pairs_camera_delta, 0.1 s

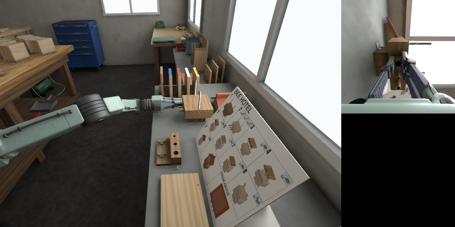R 46 -57 963, 100 -5 2, -3 -83 -56, 15. Base. Camera 568, -2 -83 -56

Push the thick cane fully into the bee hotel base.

position x=+0 y=+0 z=+0 grip=+14 | base forward=+0 left=+0 turn_left=+0.0
